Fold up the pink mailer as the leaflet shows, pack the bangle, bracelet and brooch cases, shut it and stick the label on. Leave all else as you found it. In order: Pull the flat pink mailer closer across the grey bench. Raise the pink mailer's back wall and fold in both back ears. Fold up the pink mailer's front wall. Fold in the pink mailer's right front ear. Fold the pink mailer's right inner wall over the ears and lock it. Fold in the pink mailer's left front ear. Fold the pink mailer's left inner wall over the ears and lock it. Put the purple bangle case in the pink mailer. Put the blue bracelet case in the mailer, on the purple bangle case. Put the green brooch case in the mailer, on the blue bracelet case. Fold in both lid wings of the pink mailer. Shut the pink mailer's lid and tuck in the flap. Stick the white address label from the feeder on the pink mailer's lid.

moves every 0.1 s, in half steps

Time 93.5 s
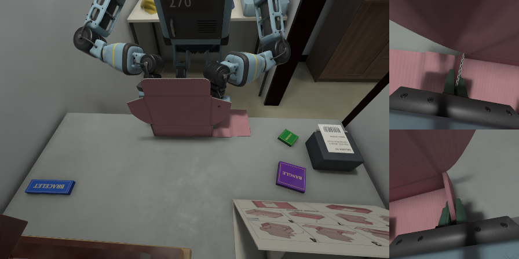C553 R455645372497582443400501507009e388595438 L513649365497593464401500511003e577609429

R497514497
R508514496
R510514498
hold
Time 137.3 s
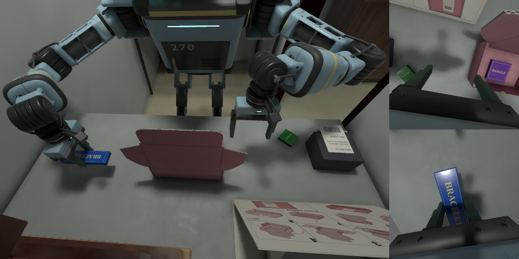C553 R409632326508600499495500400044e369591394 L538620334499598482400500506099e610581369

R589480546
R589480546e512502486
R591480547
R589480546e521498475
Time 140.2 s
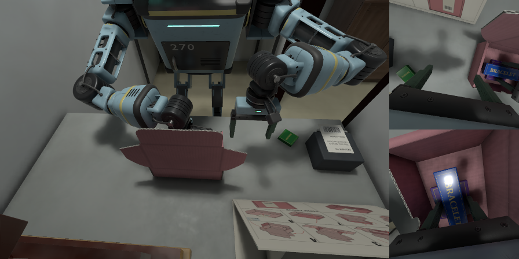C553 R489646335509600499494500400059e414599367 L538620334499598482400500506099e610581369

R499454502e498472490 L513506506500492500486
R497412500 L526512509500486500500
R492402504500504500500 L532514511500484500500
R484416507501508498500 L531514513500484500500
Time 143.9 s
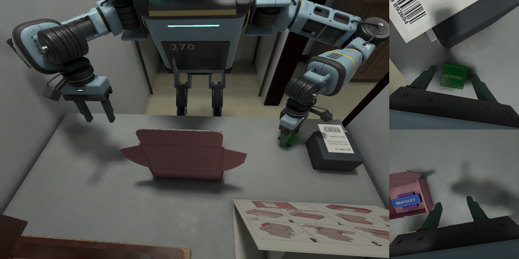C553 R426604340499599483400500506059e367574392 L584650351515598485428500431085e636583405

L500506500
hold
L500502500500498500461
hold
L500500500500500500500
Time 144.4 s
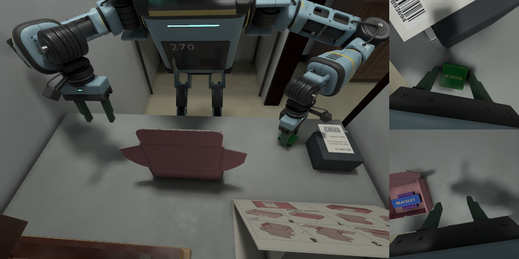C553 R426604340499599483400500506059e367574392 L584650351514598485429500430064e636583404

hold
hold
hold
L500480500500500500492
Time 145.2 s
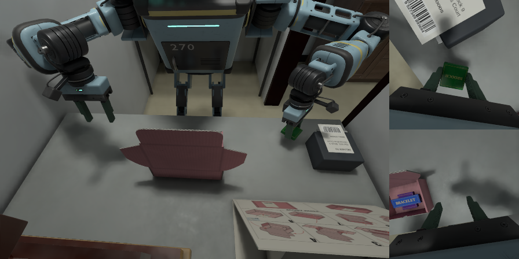C553 R426604341499599483400500506059e367575392 L584640351514598485428500430053e637579405

hold
hold
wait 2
L458488494500512500500
L417476490500522500500
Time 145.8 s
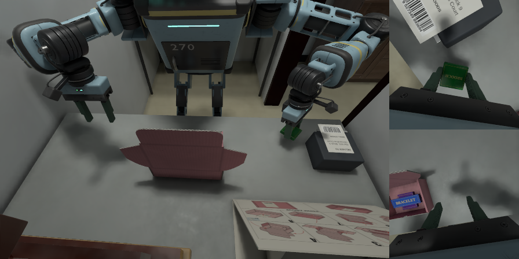C553 R426604341499599483400500506059e367575392 L581639350514598485426500433053e636580402

R498500499 L401470488500524500500
L404470487500524500500e449516418
L407470487500526500500
L405472489500526500500
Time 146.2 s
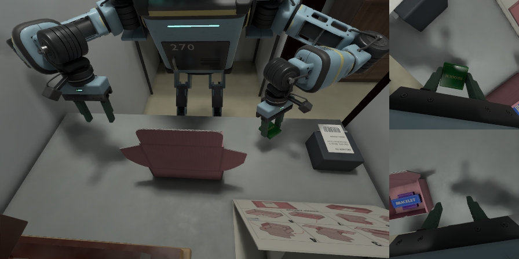C553 R426604340499599483400500506059e367574392 L559633348511598482415500448053e625585384

L404472487500524500500
L403472484500524500500
L402474486500526500500e424482431
L402476486500526500500e423466436
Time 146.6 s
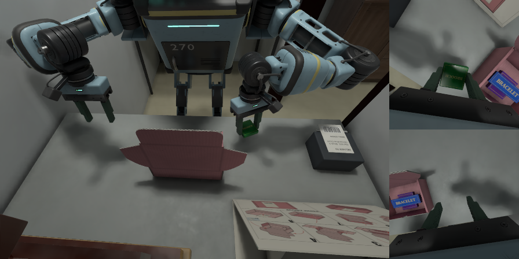C553 R426604340499599483400500506059e367574392 L537627345508598481406500465053e608585368

L405482483499524502500e420476446
L403488482499524502500
L403492479499526502500
L401498478500526500500
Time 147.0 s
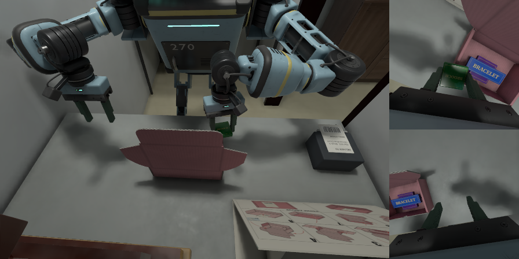C553 R426604340499599483400500506059e367574392 L516624340503598479401500484053e589582357

L401502478500524500500
L404506477499524502500e419494479
L414522478499522502500
L430542481499518502500
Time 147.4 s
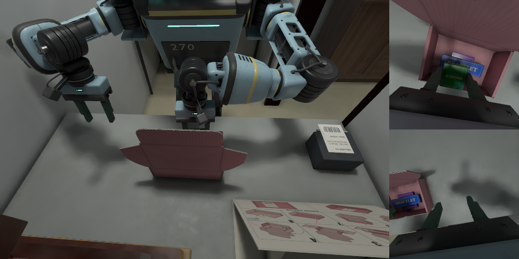C553 R426604340499599483400500506059e367574392 L495626335500598479400501502053e570581352

L461562488
L490572494
L501558498
L503536500500500500516
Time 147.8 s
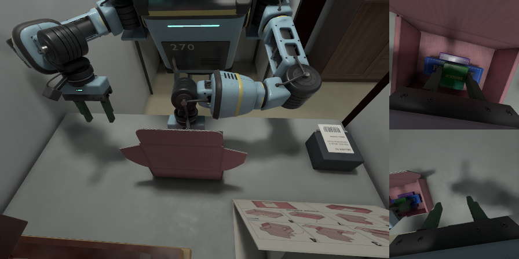C553 R426604340499599483400500506059e367574392 L489639334499598479400500506053e566589353

L500518500
L500506500
hold
hold
hold
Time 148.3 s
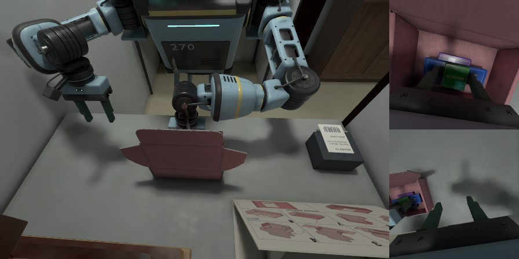C553 R426604340499599483400500506059e367574392 L490641334499598479400500506069e566590354

R508506499498488499497 L502458501e502472494
R518512500497474497500 L503418503500502500487e503452490
R520512501497468497500 L510420503500510500500
R520514501498468499500 L519446505502518501500
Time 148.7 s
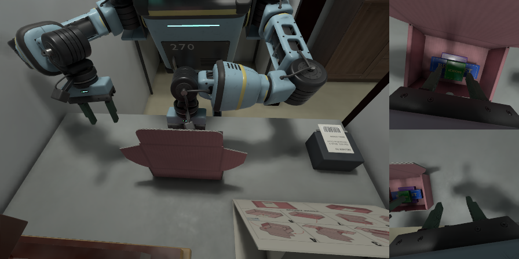C553 R429606341503598482401501490056e367576392 L490629334498598479400500510056e568583352

R521514500498470499500e501502498 L522468502500524503500
R521514500500470497500 L520486501500532503500
R520512498498468496500 L521496500499536502500
R520512498497468497500 L524498499497534503500
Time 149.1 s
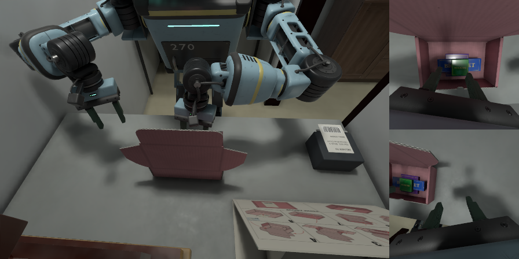C553 R433609340510598482406503466056e367577392 L495624335492598480405499532056e575581353

R521512500497470497500 L526498501499534504500
R521514500500470497500 L528498500500534503500
R520514501500470497500 L527500499500534503500
R518514500497470497500 L526500501500536503500e539494512
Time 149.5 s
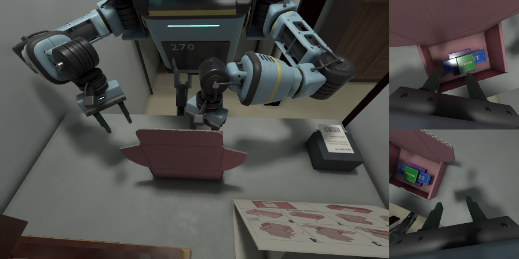C553 R438612340516597484417505445056e368579391 L501624334484597482417497556056e585581356

R518512500497468497500 L526498501499536502500
R520512501498468499500 L526498501497534503500
R521514500498470499500 L526498501499534504500
R521514500498470499500 L527498499500534503500
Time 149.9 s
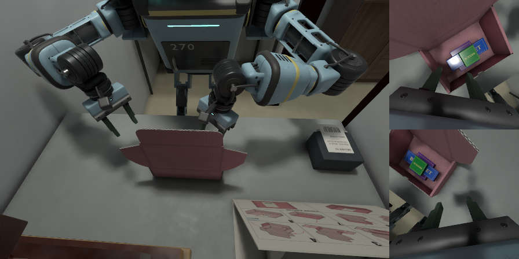C553 R442615340521597487432505426056e370581390 L507623335478597486435496576056e593581359

R520514501498470496500 L527500499499534502500
R518514500498470496500 L527500499499536502500
R520512498498470499500 L526498501500536503500
R521512500498468499500e509502489 L526498501499534504500
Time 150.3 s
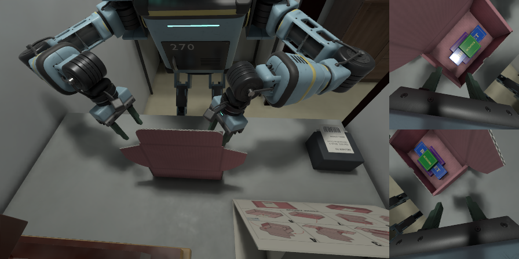C553 R447618340526596491452505413056e372584388 L513623335474596493458496591056e600581362

R520514501498468496500 L527498499499534504500
R520512501498470496500 L526498501499536502500
R521512500498470499500 L524498499499534502500e519494511
R520514498498470499500 L527500499500534503500e521494512
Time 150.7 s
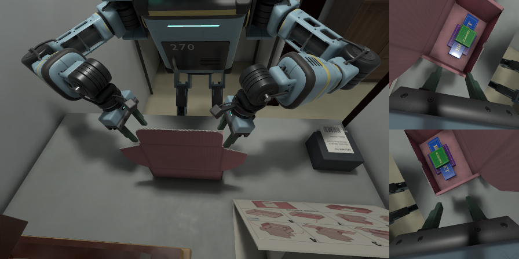C553 R451621340529596497474504403056e374585386 L519623335470596499484496599056e605581365

R518514500497470497500 L527498499499536504500
R518512500497472497500 L523498501497532503500
R511508499498482499500 L516500500499520502500
R504502501
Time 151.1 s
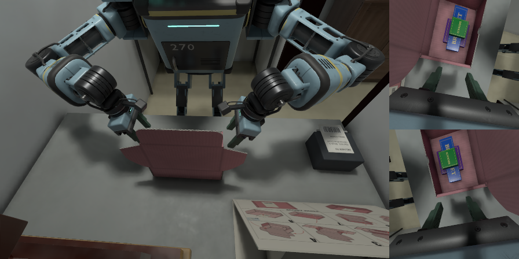C553 R455623340531595501494503400056e377587384 L524623335469595505506497600056e608581367

hold
hold
L499498502
R500490500e504500501 L500490500e494502501
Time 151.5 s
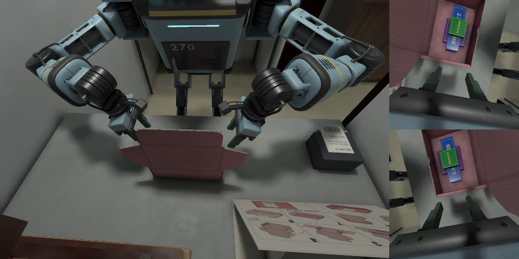C553 R455623340531595501494503400056e377587384 L524622335469595505507496600056e608581367

R498476499e507496504 L498476499498500499500e492502504
R500462497e509484505 L498462499e491490505
R500452500e512474505 L500450500e489480507
R500442500497500500500e512466505 L501440498499500502500e489472507
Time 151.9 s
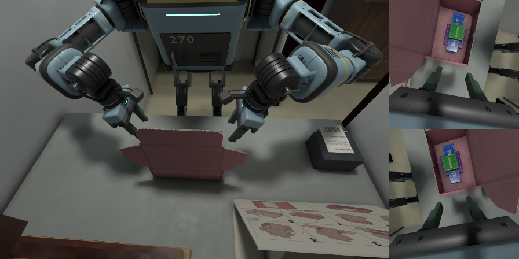C553 R455613340531595500494502400056e379583384 L524612334469595505507497600056e606579368

R500448500e510464506 L498448499e491470508
R500454500e509464508 L500454500498500499500e491468508
R500460500e508462509 L500458500e491464511
R500458500e509460511 L500458500e493462512
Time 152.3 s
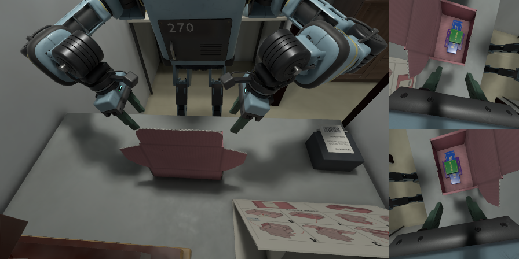C553 R455602340531595499494501400056e381575386 L524601334469595504507498600056e604571370

R500458500e511460512 L500460500e491462514
R500458500e511460515 L500460500e492462516
R502460501e513460516 L500460500e490464518
R500466500e513462519 L500464500e488466521
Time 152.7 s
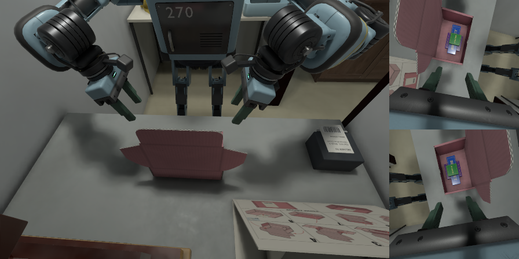C553 R455593340531595499494501400056e383566389 L524592334469595504507498600056e602563373

R499474502e516466521 L499474502e485470524
R500484503503500500500e519470524 L499486502502500501500e483474527
R500500503e516490516 L499502502503500500500e485494518
R500510500503500500500e509506505 L502510501503500500500e492508506
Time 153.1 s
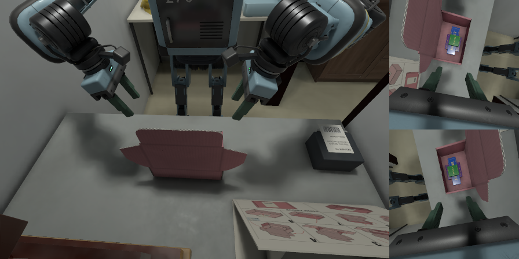C553 R455591340531595501494503400056e387559393 L524590335469595505507497600056e598557378

R500512500 Le498512499
L500490497
hold
hold
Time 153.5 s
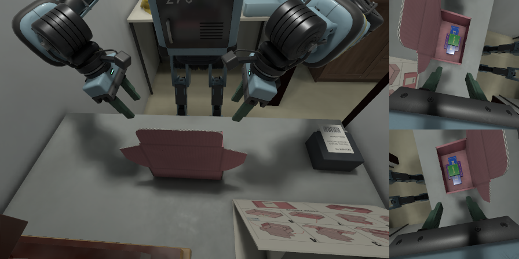C553 R455591340531595502494504400056e387561393 L524590335469595505507496600056e598559378

R493496481 L505498478
R481496448 L511498444
R475496427 L514496423
R473498423 L516496419
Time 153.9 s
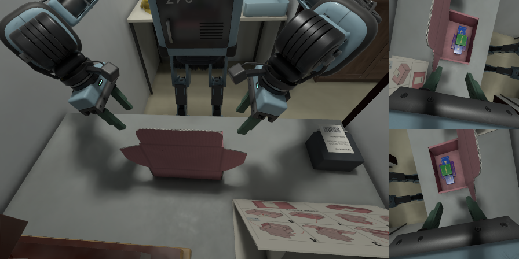C553 R451591328532595502494504400056e391559390 L526590322469595506507496600056e594557375

R474496426499502502500 L517496420498498499500
R474496426 L517496420
R481496445 L513498441
R491498477
